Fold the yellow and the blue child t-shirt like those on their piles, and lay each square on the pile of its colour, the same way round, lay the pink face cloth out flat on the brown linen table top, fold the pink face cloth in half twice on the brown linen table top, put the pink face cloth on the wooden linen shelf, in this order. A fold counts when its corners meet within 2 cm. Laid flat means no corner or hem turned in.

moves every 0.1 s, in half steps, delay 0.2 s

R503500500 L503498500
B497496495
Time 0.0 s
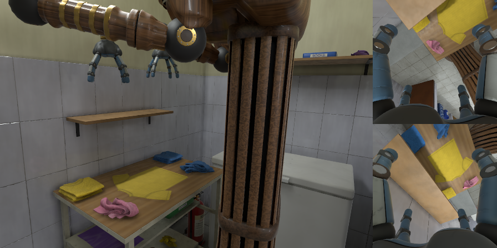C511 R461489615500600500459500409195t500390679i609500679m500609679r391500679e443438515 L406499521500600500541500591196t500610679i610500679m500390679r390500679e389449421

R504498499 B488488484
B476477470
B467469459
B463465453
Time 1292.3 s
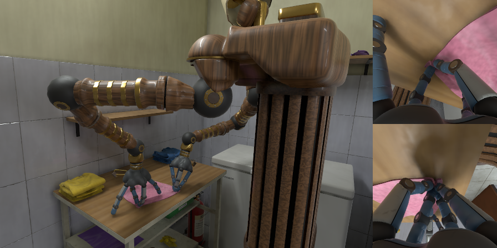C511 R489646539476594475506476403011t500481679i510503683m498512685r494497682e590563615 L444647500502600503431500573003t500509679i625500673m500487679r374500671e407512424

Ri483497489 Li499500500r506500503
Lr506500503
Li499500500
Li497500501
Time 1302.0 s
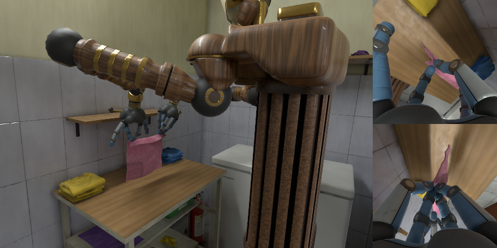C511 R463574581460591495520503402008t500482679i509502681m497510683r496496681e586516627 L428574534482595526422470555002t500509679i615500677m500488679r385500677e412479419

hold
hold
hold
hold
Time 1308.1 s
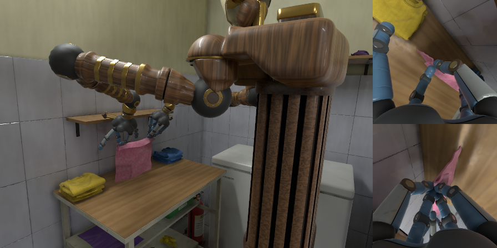C511 R445584594445584506519519404008t500482679i509502681m497510683r496496681e581526626 L410584548465586538430450550001t500508679i615500677m499488679r385500677e410489425

R508514491 L508514491
R508514491 L508516491
R509514493 L511516491
R513512490 L514512489
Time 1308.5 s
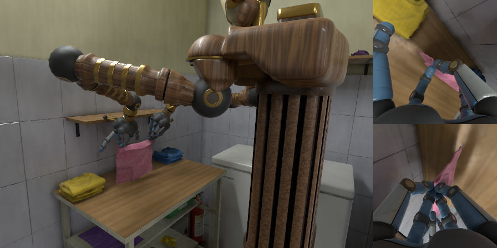C511 R446587593445584506519519404008t500482679i509502681m497510683r496496681e582528626 L411587546465586538430450550001t500508679i615500677m499488679r385500677e410491425

R517510486499500498500 L516508488499500498500
R519508485 L517508486
R519508485499500498500 L519508485499500498500
R519508485498500497500 L519510485498500497500
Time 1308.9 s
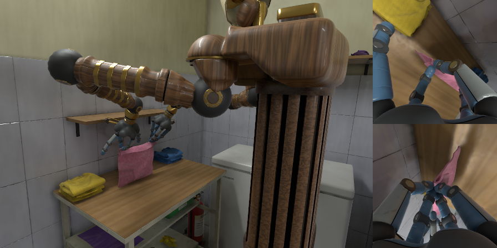C511 R449590591446584505519518404008t500482679i509502681m497510683r496496681e585530626 L414590544466586537429450551001t500508679i615500677m499488679r385500677e409493425

R519510485e503500500 L518510484e500502500
R519510485499500498500 L519510482499500498500e500502500
R520510484498500497500 L520510484498500497500
R520510484 L519512485
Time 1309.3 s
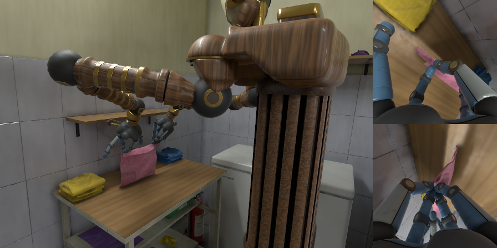C511 R453593588447585504519517403008t500482679i509502681m497510683r496496681e587531626 L418593541467587536429452551000t500508679i615500677m499488679r385500677e409493424

R519512485498500497500 L519514485498500497500
R519514485498500497500 L519514485498500497500
R519514485499500496500 L519512485498500497500
R517512486499500496500 L519512485499500496500
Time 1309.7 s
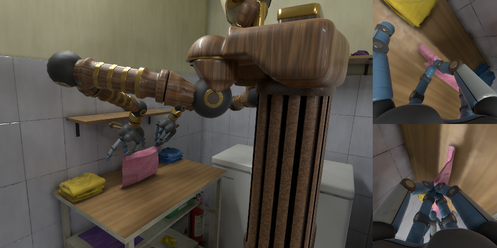C511 R457596585449586503519514403008t500482679i509502681m497510683r496496681e589532625 L422596539469589535428454552000t500508679i615500677m499488679r385500677e409495424

R517510486498500497500 L519512485499500496500
R516512485498500497500 L517514486498500497500
R517514486498500497500 L516514488498500497500
R516514488 L516514488498500497500
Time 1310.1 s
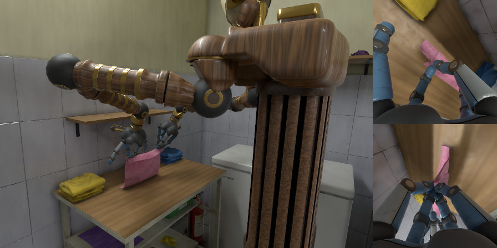C511 R461599582451587501519513403008t500482679i509502681m497510683r496496681e590534625 L426599536472590534426457552000t500507678i615500677m499489679r385500677e408497423

R514512489499500498500 L514514486
R514512489498500497500 L513512487499500498500
R514512489 L513512487498500497500
R513510487500500497500 L513510490
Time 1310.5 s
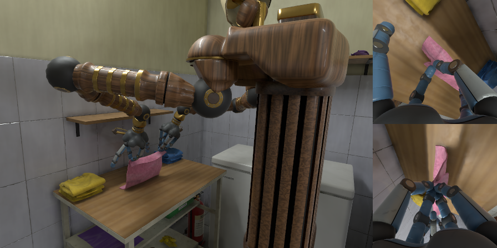C511 R464602580452588500520511403008t500482679i509502681m497510683r496496681e592536625 L429603533473591532426459553000t500507678i615500677m499489679r385500677e408499423

R511510489500500497500 L513510490499500498500
R511508491499500498500 L511508491499500498500
R509506493499500498500 L509508493
R509506493499500498500 L509506493499500498500
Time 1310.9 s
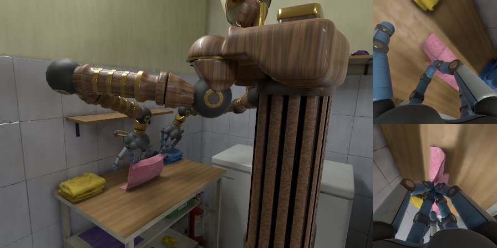C511 R467605578454589500520510402008t500482679i509502681m497510683r496496681e593537624 L432605532475592531425461554000t500507678i615500677m499489679r385500677e408500423

R508506494 L507506492
hold
hold
R500498497
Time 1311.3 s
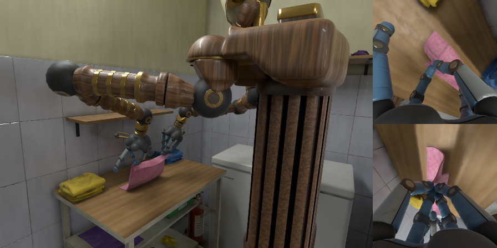C511 R468606577455589499520509402008t500482679i509502681m497510683r496496681e594538624 L433607530476592530425462554000t500507678i615500677m499489679r385500677e408501423

hold
hold
hold
hold
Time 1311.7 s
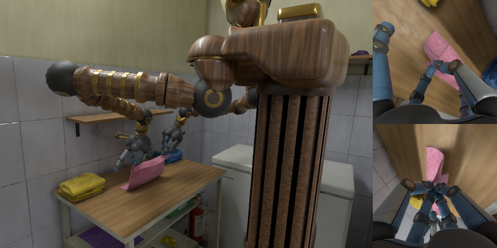C511 R468606577455589499520509402008t500482679i509502681m497510683r496496681e594538624 L433607530476592530425462554000t500507678i615500677m499489679r385500677e408501423

hold
hold
hold
hold
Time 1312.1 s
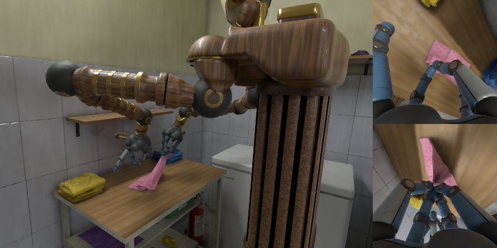C511 R468606577455589499520509402008t500482679i509502681m497510683r496496681e594538624 L433607530476592530425462554000t500506678i615500677m500491678r385500677e408501423

hold
hold
Lt500499499i498500501m500502498r502500501
Li506500498m500501499r494500498
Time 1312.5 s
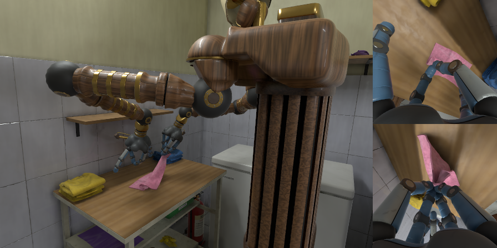C511 R468606577455589499520509402008t500482679i509502681m497510683r496496681e594538624 L433607530476592530425462554000t500506678i615500677m500491678r385500677e408501423

Lt500499500i510500495r490500495
Li512500494r488500494
Lt500499499i510500494r490500495
Li507500496r493500496
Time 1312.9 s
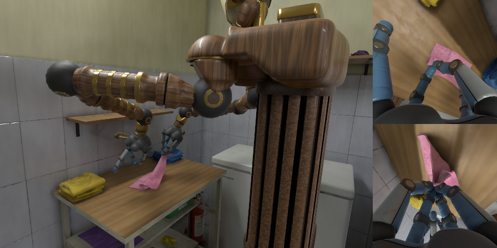C511 R468606577455589499520509402008t500482679i509502681m497510683r496496681e594538624 L433607530476592530425462554000t500507678i622500674m499490678r379500674e408501423

hold
Li503500498r498500498
R503500498 L503498498502494499500t500503500i504500497m501498499r496500497
R504502499499500498500 L506500498500488497500t500513502i510500493m501488501r490500493e499502508
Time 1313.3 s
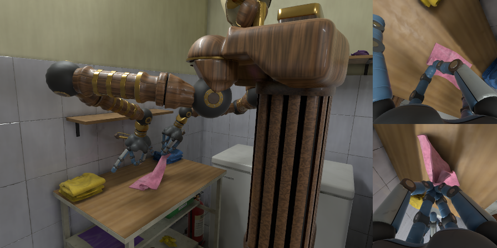C511 R468606577455589499520509402008t500482679i509502681m497510683r496496681e594538624 L433607530476592530425462554000t500507678i630500670m499490678r370500670e408501423

R506502501 L509500498500484497500t500519502i513500491m500480501r487500491
R507502502 L509500498502480496500t500518500i511500491m500480501r488500491
R507504499498498501500 L509500498501478494500t500514500i507500494m500487501r493500494
R507504499497498500500 L510500500501478494500r497500497
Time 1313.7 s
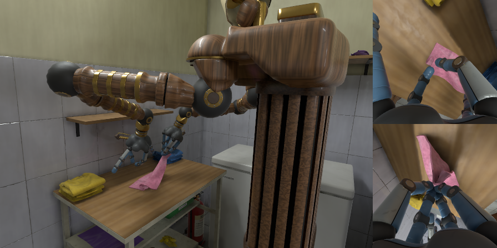C511 R469607577455589498520508402008t500482679i509502681m497510683r496496681e595538624 L434607530475592528419464546025t500522679i641500662m500478678r359500662e408503425

R507504502 L513502500502476496500
R506504501 L512504498501474494500i501500499m500499500r496500496
R507504499497500500500 L511504501502472493500m500499500
R510504500 L511506501502472493500
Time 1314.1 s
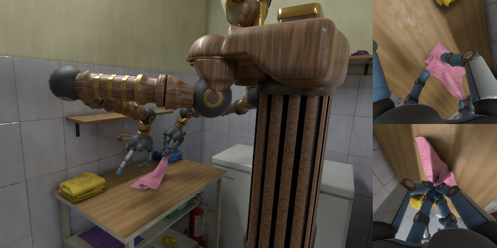C511 R471608578455589497521507402008t500482679i509502681m497510683r496496681e597538624 L437608531474593525410467530044t500532679i645500658m500469679r357500661e408507428

R510504503 L514506502501470494500r497500497
R510504503497500500500 L514506504501470494500
R510506503 L514508504502468493500e503520523
R508506501497498500500 L515512503502468493500r497500497
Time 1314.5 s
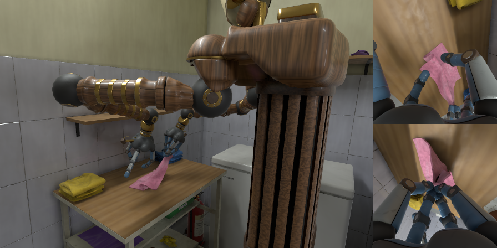C511 R472610579456589495521505402008t500482679i509502681m497510683r496496681e599539623 L439609531473594520405471508045t500532679i646500657m500468679r358500661e408512432

R508506501 L514510504502468493500
R510506503499500498500 L512510506502466493500
R510506503498500497500 L513512507501466492500r497500497
R510506503497500500500 L515514509501466492500
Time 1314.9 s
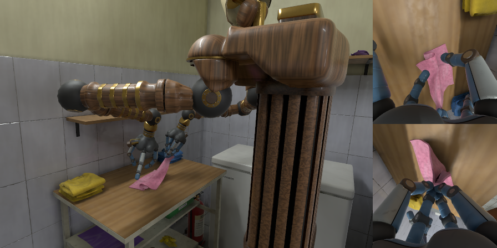C511 R474611580456590493522503402008t500482679i509502681m497510683r496496681e602540623 L442612533474596515404477483045t500532679i646500657m500468679r359500662e409518436

R510506503497500500500 L513514507502466493500r497500497
R510506500 L515514509502466493500r497500497
R510506500497500500500 L513514510502466493500r494500494e509526524
R510506503 L513514510502466493500
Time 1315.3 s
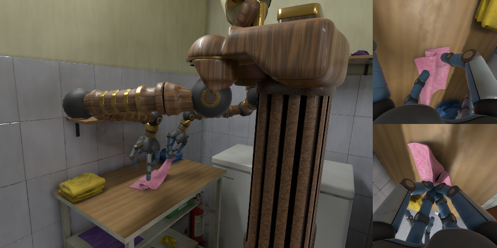C511 R476613581457590491522501402008t500482679i509502681m497510683r496496681e604540623 L445615535477597509411483458045t500532679i646500657m500468679r361500663e411525441

R510506503499498498500 L511514511502466493500
R508506501499498498500 L513516513504466492500
R508506501497500500500 L513518513504466492500
R510506500497500500500 L513520513502468493500
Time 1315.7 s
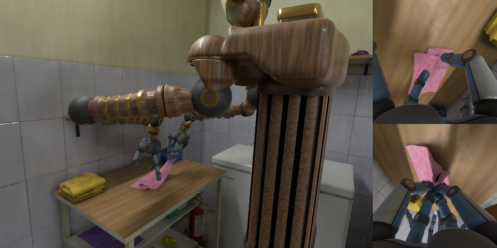C511 R478615582458590489522499403008t500482679i509502681m497510683r496496681e607541622 L448619538481598505425488435045t500532679i646500657m500468679r360500663e412532445

R510504503497500500500 L513522513502468493500
R510504503497500500500 L514522514502468493500e512528518
R508504501 L512522516502470493500e512526518
R508504501499498498500 L515524516502472493500e514530517
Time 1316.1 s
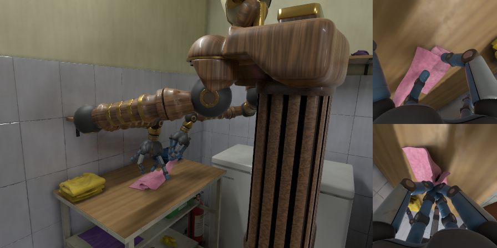C511 R480617583458590487522497403008t500482679i509502681m497510683r496496681e610542621 L451624541486599502443494418045t500532679i646500657m500468679r360500663e415539448

R508506501 L514524514502472493500
R507506502497500500500 L513524513502472493500
R506504501 L513524513503476495500
R507502499499500498500 L514522514502478496500
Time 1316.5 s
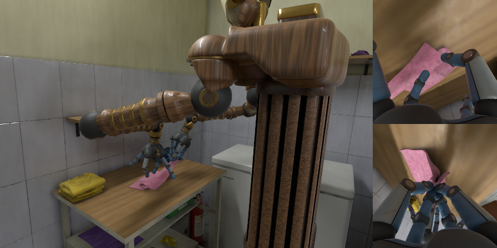C511 R482618583458590486523495403008t500482679i509502681m497510683r496496681e611542621 L454629545491600500463497407045t500532679i646500657m500468679r360500663e418545451

R507504499499500498500 L511520514502478496500
R506504501 L511518511503478495500
R506502501 L507518509502482496500
R506500498 L509516508502484496500e509512511
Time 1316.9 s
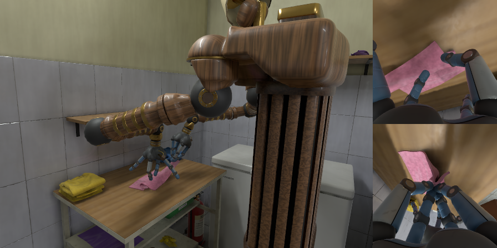C511 R483619584459590484523493403008t500482679i509502681m497510683r496496681e612542621 L457634549494600500480499402045t500532679i646500657m500468679r360500663e421551453

R503500498497500500500 L507510505e506506508
hold
L500498497500500500500
hold
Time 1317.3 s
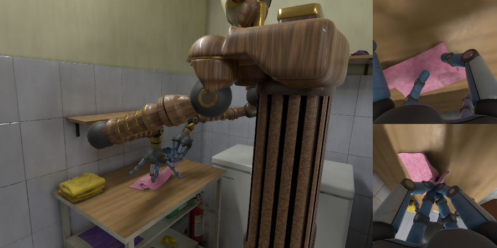C511 R484620584459590483523492403008t500482679i509502681m497510683r496496681e613542620 L458637551497600500490500401045t500532679i646500657m500468679r360500663e422553454

hold
hold
L503508495501510502500
L507518492501522502500
L508524491500526500500
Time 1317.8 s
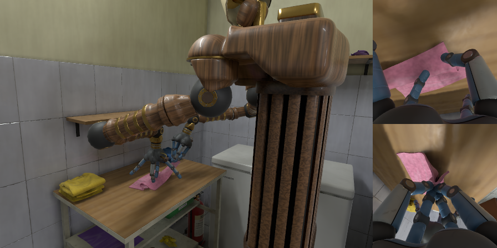C511 R484620584459590483523492403008t500482679i509502681m497510683r496496681e613542620 L458638551496600500487500401045t500532679i646500657m500468679r360500663e422553454

L509524493500528500500
L507524492500524500500
L505520493502518499500
L503516495
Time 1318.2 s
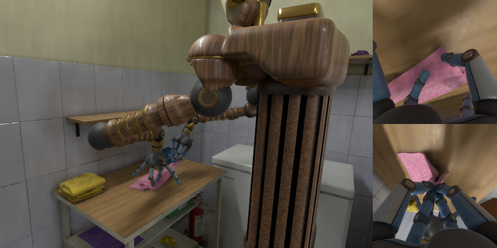C511 R484620584459590483523492403008t500482679i509502681m497510683r496496681e613542620 L460644549496600501467500406045t500532679i646500657m500468679r360500663e422555454

L502514496500502500500
L500508497
L502504499
hold
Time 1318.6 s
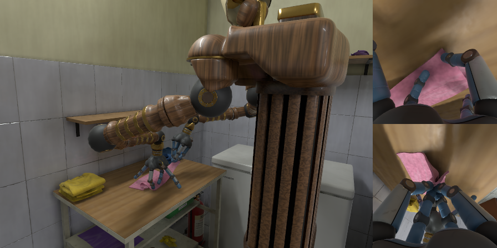C511 R484620584459590483523492403008t500482679i509502681m497510683r496496681e613542620 L460647549497600501463500407045t500532679i646500657m500468679r360500663e423556454

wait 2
L500500497
L500504497
Lt500501500
Lm500499501
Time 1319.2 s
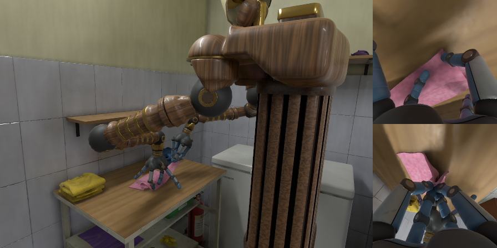C511 R484620584459590483523492403008t500482679i509502681m497510683r496496681e613542620 L460647549497600501464500407044t500532679i646500657m500468678r360500663e423556454

Lt500501500
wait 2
L500504497
hold
Lm500498501
hold
Lt500501501
hold
Lt500497501m500504501
Lt500495500m500504500
Lt500495500m500505500
L500504497t500495500m500506500
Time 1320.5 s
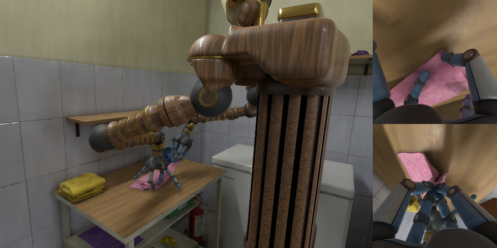C511 R484620584459590483523492403008t500482679i509502681m497510683r496496681e613542620 L460647549497600501464500407042t500531679i646500657m500469679r360500663e423556454

Lt500495500
Lt500495500m500505500
Lt500495500m500506500
Lt500496500
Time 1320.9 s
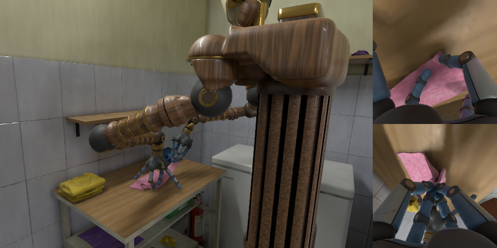C511 R484620584459590483523492403008t500482679i509502681m497510683r496496681e613542620 L460647549497600501464500407030t500524679i646500657m500475679r360500663e423556454

Lt500496500m500506499
Lt500496500m500506499
Lt500496500m500506499
Lt500496501m500505500
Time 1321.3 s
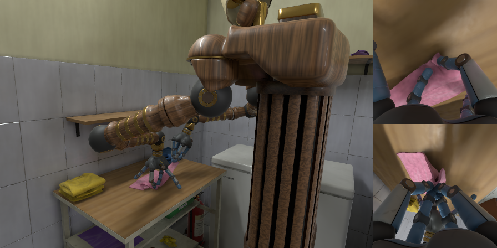C511 R484620584459590483523492403008t500482679i509502681m497510683r496496681e613542620 L460647549497600502464500407019t500518679i646500657m500480679r360500663e423556454

Lt500496501m500503500
Lt500496500m500500499
Lt500494500
Rt500501500i495498499m503493497r502504499 Lt500494500m500499500
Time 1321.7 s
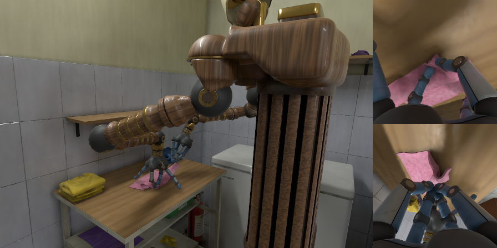C511 R484620584459590483523492403008t500482679i509502681m497510683r496496681e613542620 L460647549497600501464500407010t500513679i646500657m500484679r360500663e423556454

Rt500505500i492498499m503491497r503504499 Lt500499500m500501500
Ri496498497m503495495r499504497 Lt500497497i498500502m500507497r495500496
Rt500507499 Lt500494496i495500505m500512495r499500499
Rt500508499 L500498497t500491495i492500506m500514493r504500503
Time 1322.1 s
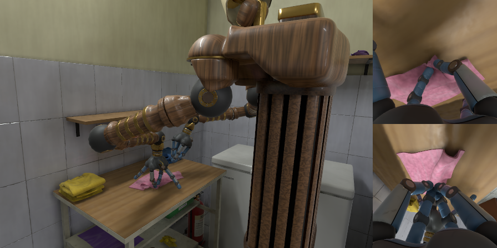C511 R484620584459590483523492403010t500483680i510501683m498512684r494497682e613542620 L460647549497600501464500407008t500509679i646500657m500482679r360500663e423556454

Rt500508499 Li492500506r508500506
Rt500508498m502493496r501500499 Lt500492495i492500506r507500505
Rt500506496i493500496m501490494r505499497 Li492500506r504500502
Rt500508494i488499493m501485491r510499494 Li492500505r501500500
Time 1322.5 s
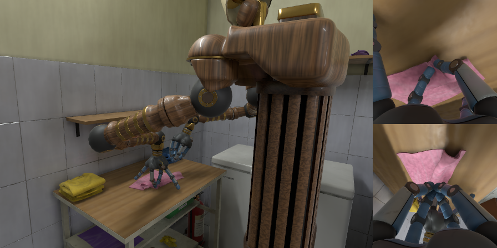C511 R484620584459590483523492403007t500487681i510501681m499514683r492500680e613542620 L460647549497600501464500407004t500509679i637500664m500486678r368500669e423556454

Rt500506496i491499495m501488494r507499496 L500494497i492500505
L501488494i492500505r496500498
Rt500506497r506499497 L501482494i492500505
L502480493i491500505
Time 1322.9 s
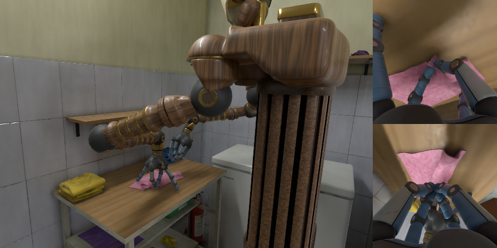C511 R484620584459590483523492403007t500487680i509500680m500513682r492500679e613542620 L460646549497600501464500407004t500509679i628500670m500486678r376500674e423556453

Ri492499496m502489495 L502480493i493500504
Rt500506497 L501480494i495500502r501500500
Rm502490494r505499496 L501484494i496500501
L502492496r503500501
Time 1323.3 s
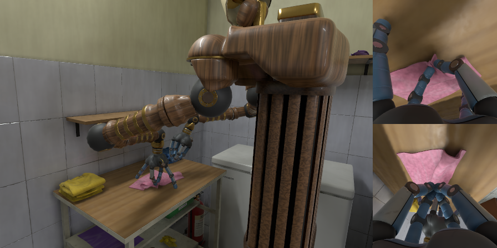C511 R484620584459590483523492403007t500487680i509500680m500513682r492500680e613542620 L460642548497600501464500407004t500509679i619500676m500486678r371500671e422554453

Rt500505496 Li499500501r505500503
Ri493499496r505500497 Lr506500503
Rt500505497 Lr506500503
R505502496m502491495 Li499500500
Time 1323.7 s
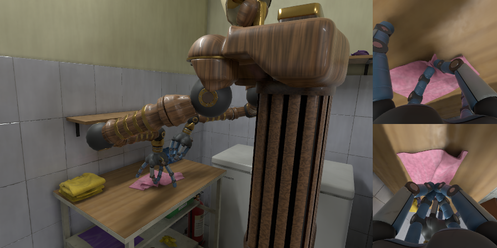C511 R484620584459590483523492403007t500486680i509500680m500513681r492500679e613542620 L460641548497600501464500407004t500509679i616500677m500486678r375500673e422554452

R513508494501502502500 L500498497r504500502
R519512492502506503500r505500497 Lr504500502
R522516493502506503500t500505497m502491495
R524520491502506503500i493499496
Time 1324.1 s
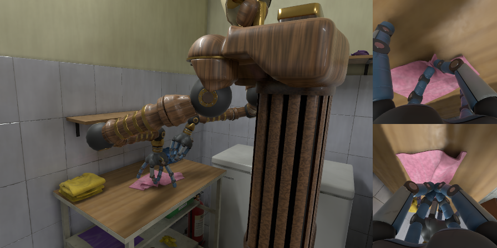C511 R486621584458589484522493403007t500486680i509500680m500513681r492500679e616544619 L460641548497600501464500407004t500509679i615500677m500486678r381500676e422554452

R524522491505506503500
R522526493505508503500r504500497 Lr501500500
R521528494502508503500m502492495
R519530492502508503500
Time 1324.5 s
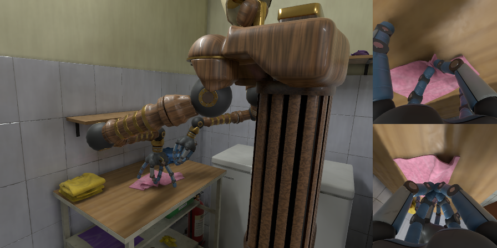C511 R491626583455589488517496402007t500486680i509499680m500513681r492499679e623549615 L460641548497600501464500407004t500509679i615500677m500486678r384500677e422554452

R518530494505508503500m503492496r504500498
R513530494505508503500
R509530495504508505500t500504497i494499496m502492496
R506530495502508503500
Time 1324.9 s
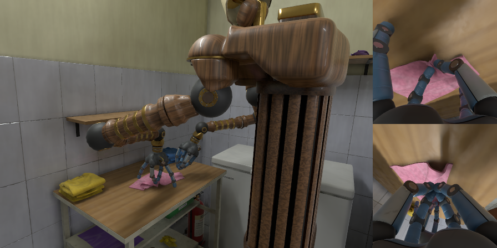C511 R494633582452588494511499401008t500486680i509499680m501513681r492500678e629556610 L460641548497600501464500407004t500509679i615500677m500486678r384500677e422554452

R505530496501506502500
R500528497
R499528498503500500500t500506498i492500497m501491496r505500498
R497524500503500500500t500509496i486500496m501484495r512500497
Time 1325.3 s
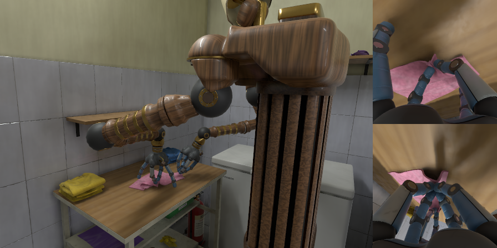C511 R495640582450587497506500400008t500485679i509499680m501513681r492499678e631562607 L460641548497600501464500407004t500509679i615500677m500486678r384500677e422554452

R499520498t500512495i482500494m500480493r516500495
R500514500m500479492
Rt500513494i482501491r516501492
Rm500479490r517501492
